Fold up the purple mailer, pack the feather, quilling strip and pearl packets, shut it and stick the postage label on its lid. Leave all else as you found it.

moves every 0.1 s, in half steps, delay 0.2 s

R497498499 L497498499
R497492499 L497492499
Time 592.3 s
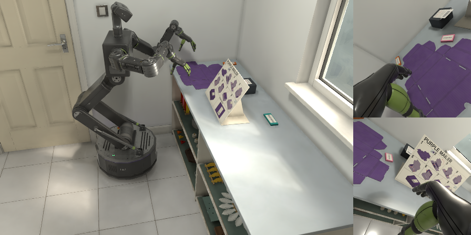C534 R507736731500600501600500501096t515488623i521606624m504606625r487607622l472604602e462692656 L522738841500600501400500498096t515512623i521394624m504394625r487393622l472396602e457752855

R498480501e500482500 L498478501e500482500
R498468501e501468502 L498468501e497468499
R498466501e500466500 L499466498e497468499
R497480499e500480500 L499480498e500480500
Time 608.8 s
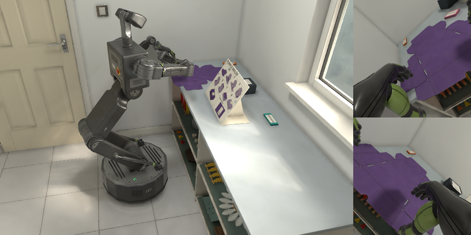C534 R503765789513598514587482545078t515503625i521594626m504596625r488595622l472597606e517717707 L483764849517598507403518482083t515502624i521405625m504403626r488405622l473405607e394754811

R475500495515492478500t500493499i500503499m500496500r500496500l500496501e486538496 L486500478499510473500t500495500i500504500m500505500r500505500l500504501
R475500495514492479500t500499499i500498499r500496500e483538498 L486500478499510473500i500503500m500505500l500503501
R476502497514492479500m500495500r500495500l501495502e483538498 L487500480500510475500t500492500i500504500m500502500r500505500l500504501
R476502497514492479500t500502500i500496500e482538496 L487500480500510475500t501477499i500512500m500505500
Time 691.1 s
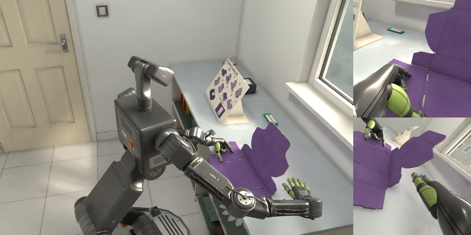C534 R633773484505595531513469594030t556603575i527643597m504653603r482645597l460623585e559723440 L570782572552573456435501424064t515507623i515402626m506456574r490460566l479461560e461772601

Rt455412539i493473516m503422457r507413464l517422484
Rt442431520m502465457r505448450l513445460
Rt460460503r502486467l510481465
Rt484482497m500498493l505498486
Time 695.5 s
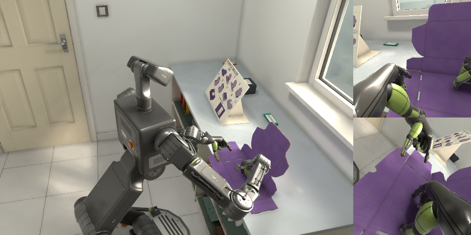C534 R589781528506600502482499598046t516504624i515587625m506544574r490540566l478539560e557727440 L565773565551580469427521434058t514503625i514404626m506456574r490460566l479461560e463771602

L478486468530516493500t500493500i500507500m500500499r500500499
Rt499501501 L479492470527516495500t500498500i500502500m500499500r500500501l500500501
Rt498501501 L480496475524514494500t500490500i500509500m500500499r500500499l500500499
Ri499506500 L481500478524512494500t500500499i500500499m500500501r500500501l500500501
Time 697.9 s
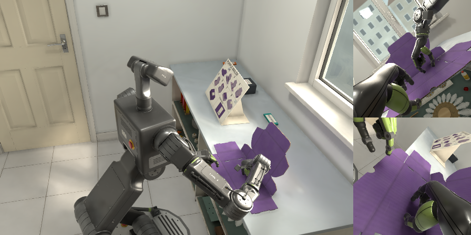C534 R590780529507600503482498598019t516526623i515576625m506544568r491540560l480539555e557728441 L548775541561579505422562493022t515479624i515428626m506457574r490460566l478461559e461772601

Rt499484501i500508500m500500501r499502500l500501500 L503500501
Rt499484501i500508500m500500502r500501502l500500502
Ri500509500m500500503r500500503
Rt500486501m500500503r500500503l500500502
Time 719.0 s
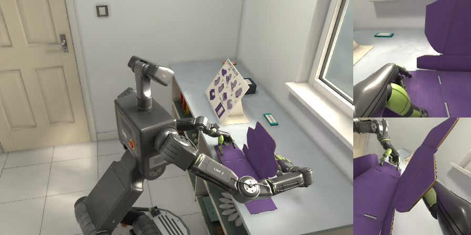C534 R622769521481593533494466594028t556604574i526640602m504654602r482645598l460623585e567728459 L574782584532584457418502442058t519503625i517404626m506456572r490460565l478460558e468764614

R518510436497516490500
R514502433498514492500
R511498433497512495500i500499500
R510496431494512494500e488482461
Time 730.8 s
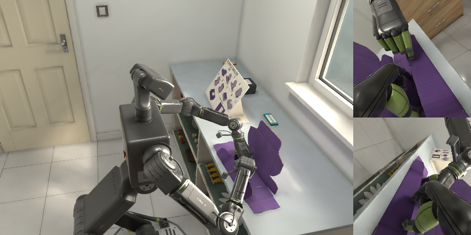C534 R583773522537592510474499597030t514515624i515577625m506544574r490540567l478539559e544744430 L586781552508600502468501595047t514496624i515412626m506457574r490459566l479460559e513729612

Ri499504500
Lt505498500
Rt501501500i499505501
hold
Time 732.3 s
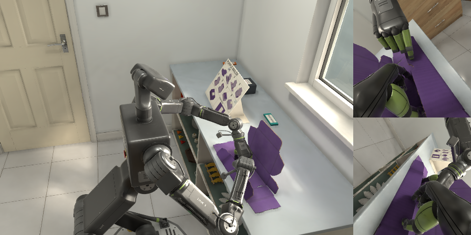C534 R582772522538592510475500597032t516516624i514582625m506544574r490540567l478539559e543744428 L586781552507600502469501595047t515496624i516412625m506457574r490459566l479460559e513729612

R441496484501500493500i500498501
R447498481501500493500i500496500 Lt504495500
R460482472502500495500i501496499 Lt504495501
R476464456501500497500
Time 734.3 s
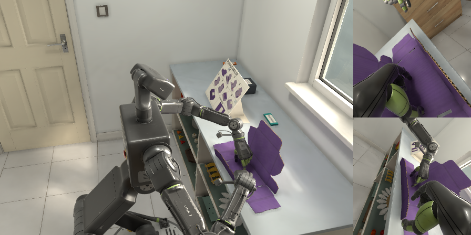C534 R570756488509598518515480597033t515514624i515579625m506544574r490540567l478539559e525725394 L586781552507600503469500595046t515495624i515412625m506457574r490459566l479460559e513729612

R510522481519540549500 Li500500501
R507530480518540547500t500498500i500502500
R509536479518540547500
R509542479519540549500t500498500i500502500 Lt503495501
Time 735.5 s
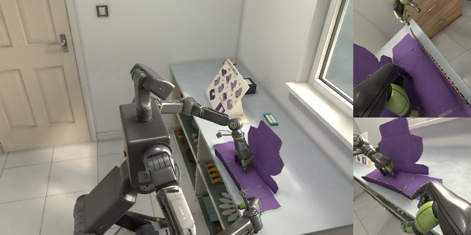C534 R574769479461567564585500552037t515511624i515583625m506544574r490540567l478539559e515725389 L586781552507600503468500595046t515495625i515412625m506457574r490459566l479460559e513729612

R498502508t500506500i500494500m500500499r500500499
R494506514t500505500i500495500m500500499
R493506517t500505500i500495500 Lt504495500
R495506516t500503500i500497500m500500501
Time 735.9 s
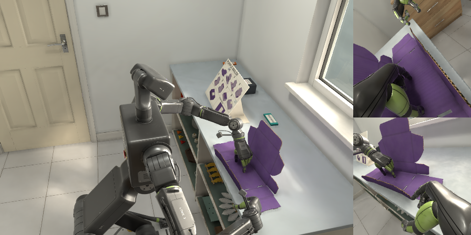C534 R573770480461567563585500552032t515514624i515579625m506544574r490540566l478539559e515726389 L586781552507600503468500595046t515495625i515411625m506457574r490459566l479460559e513729612

R495508516t500504499i500495499m500500501 Li501499501
R495508516t500503500i500497500
R495506516t500502500i500496500
R495508516t500507499i501492499m500500497r500500498l501500498
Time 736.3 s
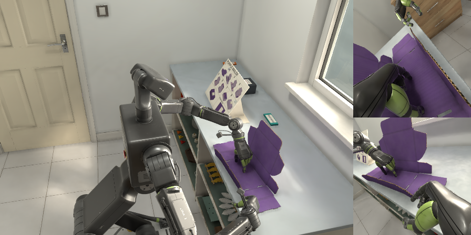C534 R572772483461567563585500552025t515519624i515574625m506543574r490540566l478539559e516728390 L586781552507600502468500595046t516494624i515411625m506457574r490459566l479460559e513729612

R495508516t500501500i500499500m500501500r500500501l501500500
R494508514t500505499i500495499m500500499r500500499l501500500
R494508514t500502501i500499501m500500502r500500501l500500501 Lt503496500
R498506517t500502500i500498500m500500501
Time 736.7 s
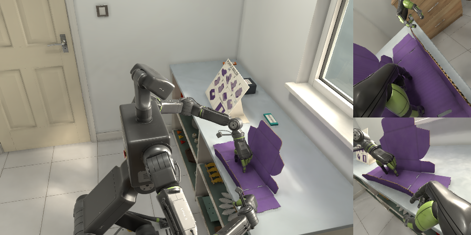C534 R571774486461567563585500552019t515523624i515570625m506544573r490540565l479539559e516730392 L586781552508600502468500595046t516494624i515411626m506457574r490459566l479460559e513729612

R518504517t501508499i501492499m500500498r500500498l500500499 Li500499499
R539500518499504498500t500501500i499500500m500500501r500500501l500500501
R543498520501510497500t499498501m500500501r500500501l500500501
R540498524504514495500t499494501i499507501
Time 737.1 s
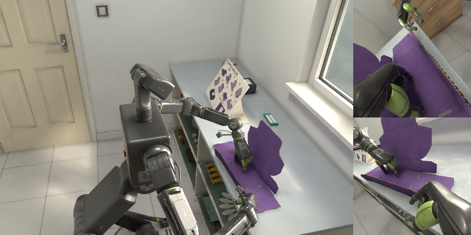C534 R574775490461567564585500552010t516528623i516564624m506544573r490540565l479539559e518733394 L586781552508600502468500595046t516494624i515411625m506457574r490459566l479460559e513729612

R533496532510518497500t500494500i500506500
R522494541515518499500t500496500i500506500 Li500500501
R508492544521518500500i500505500
R496494543524518503500
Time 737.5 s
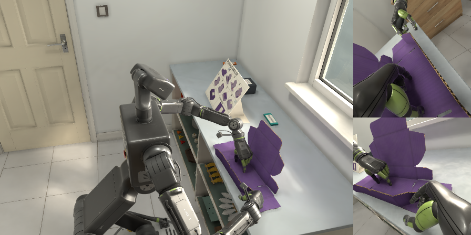C534 R582775496470564571591496542019t515522624i515570625m506544574r490540566l479539560e521738398 L586781552507600503468500595046t516495624i515411625m506457574r490459566l479460559e513729612

R490492537522512502500i500503500 Lt503495501
R489492531515506499500t500502500i500501500
R490492524508504498500t500507499i500496500m500500499r500500499l500500499
R491492521504502500500t501511498i501490499m500500497r500500497l500500497
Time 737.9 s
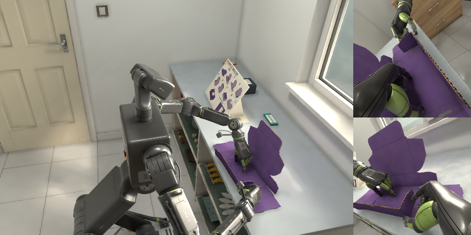C534 R582773505478551583595491531022t515521624i515573625m506544574r490540566l479539560e520744402 L586781552508600502468500595046t516495624i515411626m506457574r490459566l479460559e513729612

R492494523504500498500t501515496i502485497m500500497l501500497e507500505
R489498526503498496500m500500497r500500497
R491500521t502511497i501491497m500500497r500500497l501501498 Li500500499
R491500514499500503500m500500497r500500497l501501498
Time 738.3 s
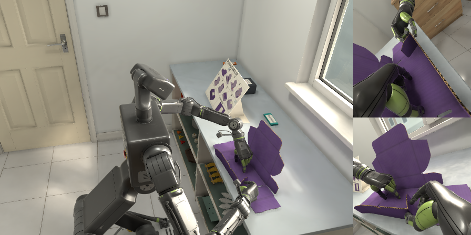C534 R580772509479548585595488530007t514531622i516563624m506544571r490540563l479539557e520745403 L586781552507600502468500595046t516495624i515412626m506457574r490459566l479460559e513729612

R494500510498500505500t502509498i501493498m500500497r500500497l500500498
R496500509497500506500t501508499i501494499m500500497r500500497l500500498
R497500506498500508500t501507499i501494499m500500497l500500498
R498500505498500508500t501507499i501494499m500500497r500501497l500501498 Li500500501
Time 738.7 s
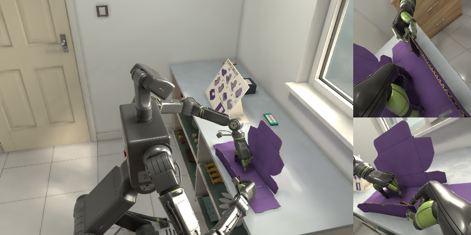C534 R579772512478548585595490530000t515538621i517557622m507544567r490540560l479540554e521745404 L586781552507600503468499595046t516495624i515411625m506457574r490459566l479460559e513729612

R498502505496500509500t501507498i501493498l500501498 Lt503496500
R498502505495500512500t501508497m500501498
R499502507495500512500t501509497i500493498r499501499l500501499
R502502508497500511500m500501499
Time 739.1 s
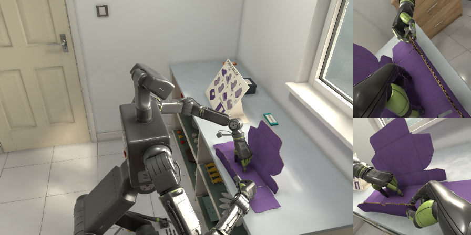C534 R579772512475549584595497530000t515539622i517556622m507544564r491541557l479541552e522745405 L586781552507600503468500595046t516495624i515412625m506457574r490459566l479460559e513729612

R500502509r499502499
Rt502510497i501492497 Lt503495500
R497502506498498501500 Li500499500
hold
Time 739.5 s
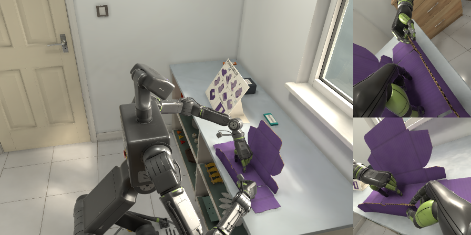C534 R579772512473548583596503529000t515539622i516555623m507545563r490542556l478542551e523745405 L586781552508600502468500595046t516495624i515412626m506457574r490459566l479460559e513729612

R499504503
R503504501
R505502497
R505502493t501508497i501494498 Lt503495501
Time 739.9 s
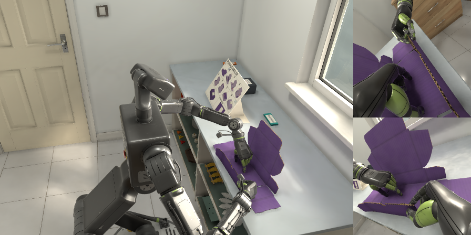C534 R579772512472548583595504530000t515539622i517555623m507545563r490543556l478542551e523745405 L586781552508600502468500595046t515495624i515411625m506457574r490459566l479460559e513729612

R508502489499500498500t500503499i500498499
R509502486t499499500i500501500 Li501500500
R508502482501500497500t499497500i500503500
R507500483500500496500t499501499i500501500
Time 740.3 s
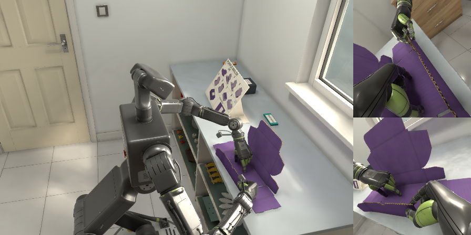C534 R580773511472549583595503530000t516538622i516556623m507545563r490543556l478542551e523744405 L586781552507600503468500595045t516494624i515410625m506457574r490459566l479460559e513729612

R506500481500500496500t499500499i500502500
R506498477503498496500t499494500i499506501m500500501r500500501l500500501 Lt503496500
R509498466503496496500t499489501i499508502m500499505r500498504l501498503
R510500456501496497500t500490502i499508502m500499504r500499503l501498505
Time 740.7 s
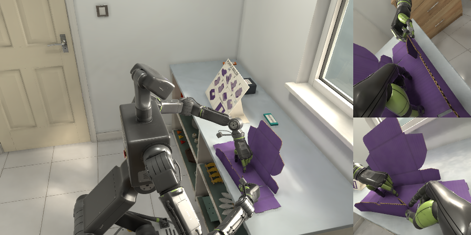C534 R582773507473549583595500530001t515536622i516559623m507545563r490543556l478542551e522743403 L586781552507600503468500595046t516494624i515411625m506457574r490459566l479460559e513729612

R513500448i499506501m500499507r500498506l500499503 Li500501500
R523500446t500497501m500500504l500500502
R559498470489500497500m499501504r500500504l500500502
R596496501479500495500t500502500m499500504r500500504l501499504 Lt503496500
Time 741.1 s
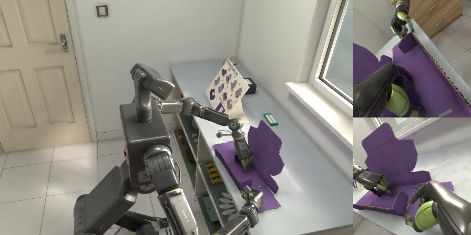C534 R585773496472549583595498532016t515525624i515568625m507543569r490540562l478540555e518743401 L586781552507600503468500595046t516494624i515411625m506457574r490459566l479460559e513729612

R614496514477502494500t500501500i500499500m500500502r500500502l500500502
R614498514477504494500t500501500i500501500m500500502r500500502l501500502e581488561
R611498517480504493500t501505499i501496499r501500500e579486571 Lt503496501
R610498523486502494500t500501500i500498500r500500501e576488586
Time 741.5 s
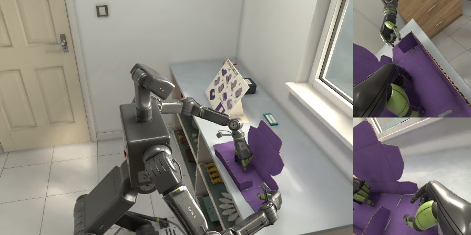C534 R606773495475560576595500532016t515525624i515569625m506543573r490540566l478539559e529742408 L586781552507600502468500595046t516495624i515411625m506457574r490459566l479460559e513729612

R602502529492502498500t500505499i500495499r500500499e570488596
R596504530t501510498i501491498m500500497r500500497l500500497
R558506544t500499500i500502500m500500501r500499500l500499500 Li500500501
R509506563t499494501i499504501r500500501
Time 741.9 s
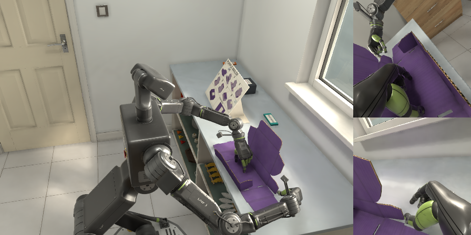C534 R630773499477566571595500530011t515529624i515566624m506544573r490540566l479539559e546740427 L586781552507600503468500595046t516495624i515412625m506457574r490459566l479460559e513729612

R474508548i499505502m500500502l500500502
R457504512t500495501i500503501
R450500488i500502500
R448498487499500503500i499500500
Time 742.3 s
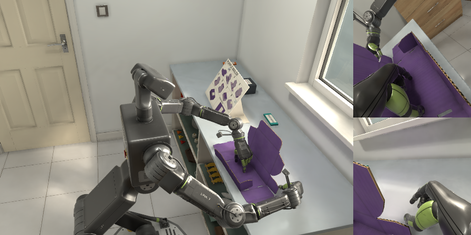C534 R631775509478567571595500530015t515526624i515568625m506544574r490540566l479539560e551739438 L586781552507600502468500595045t516494625i515411626m506457574r490459566l479460559e513729612

R448498496504500507500t500495500i499503500
R450496509509500509500t500497500i500501500e480506467 Li501500499
R459494520515500510500t500492500i500504500
R467492531519500515500t500495500i500501500
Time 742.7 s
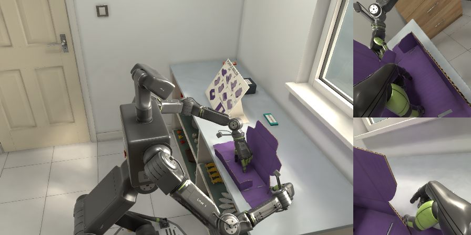C534 R620775507476565572596502529018t515524624i515570625m506544574r490540566l479539560e545742427 L586781552507600502468500595046t516494625i515412626m506457574r490459566l479460559e513729612

R474492537519500515500t501495500i500501500
R482492535516500509500t502499500i500499500
R490492528510500506500t501504500i500497500 Lt503497500
R494490519505502504500t502510499i501491499m500500498r500500498l500500498
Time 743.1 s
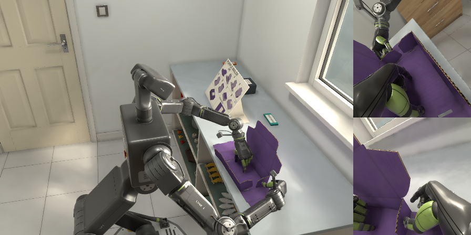C534 R613773514471553580595507530024t514519624i515572625m506544574r490540566l479539560e542745426 L586781552507600503468500595046t516495625i515411625m506457574r490459566l479460559e513729612

R495492521502502504500t502514497i502487497m500500497r500500497l501500497 Li500501501
R494496526500500504500t502514497i502486496m500500497r500500497
R494500526t501511497i501489496m500500497r500500497l501501497
R496500518501500497500t501508498i501492498m500500497r500500497
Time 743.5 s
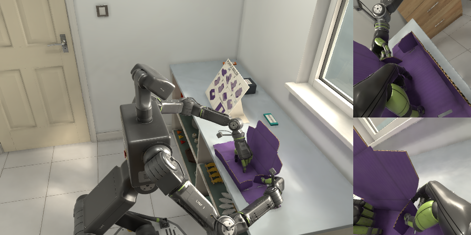C534 R612772519470549582595510529010t515529623i516564624m506543572r490540564l479539558e542746428 L586781552507600503468500595046t516495624i515412625m506457574r490459566l479460559e513729612

R497500511t501508498i501492498m500500497r500500497l500500498
Rt501507499i501493499m500500497r500500497l500500498
Rt501507499i501493499m500500497l500500498
Rt501507499i501493499m500500497r500501497l500501498
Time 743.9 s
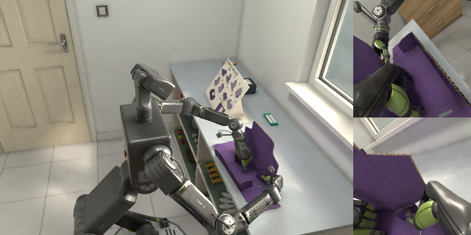C534 R612772522470549582595509530000t515537621i517557622m506543568r490540560l479540555e543747430 L586781552507600502468500595046t516495624i515412626m506457574r490459566l479460559e513729612

Rt500504499i500496499m500500497l500501498
Rt501503499i500496499m500501498
R497500504501500497500r499501499l500501499
R498500508502500495500t501505499i501495499m500501499 Li500500499
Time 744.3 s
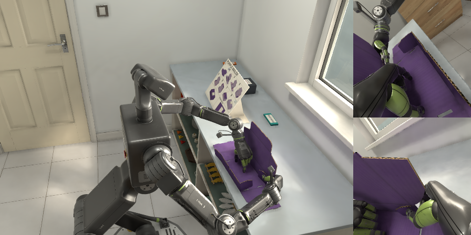C534 R612772522470548582595509530000t516539622i517556623m507544564r490541557l479541552e543747430 L586781552508600502468500595046t516495624i515412626m506457574r490459566l479460559e513729612

R496500509502498495500t501508498i501492498r500501499
R495502507502498492500t501509497i501491497r500502499
R495502507502500492500t501510497i501490496 Lt503496500
R494502506501500490500
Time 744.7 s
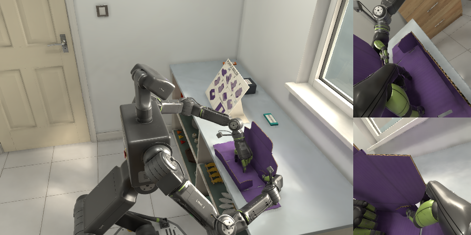C534 R612772522472548583595505530000t515539622i517555623m507545563r490542556l478542551e542747430 L586781552507600503468500595046t516495624i515412625m506457574r490459566l479460559e513729612

R492502507503500489500t502510497 Lt503495500i500499501
R490504507504500491500i502490497
R490502507502498495500
hold
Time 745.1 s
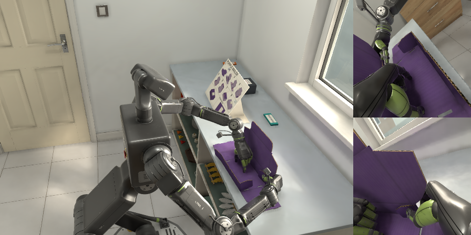C534 R612772522476548584596497529000t515540622i516555623m507545563r490543556l478542551e540749430 L586781552507600502468500595046t516495624i515412625m506457574r490459566l479460559e513729612

Ri501488495
hold
R494504506 Lt503495501
R493504499t502508498i502491497 Lt503494501
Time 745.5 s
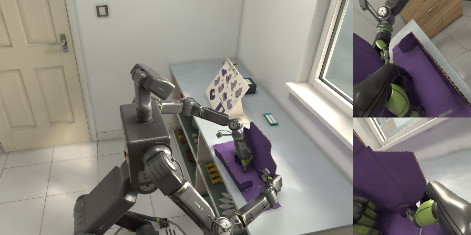C534 R612772522476549584595495530000t515540622i516555624m507545563r490543556l478542551e539750430 L586781552508600502468500595046t516495624i515412625m506457574r490459566l479460559e513729612

R494504497t501506499i501493498
R496502493t501504499i501495499
R499502489t500501499i500498499
R501502486498500501500t500500499i500499499
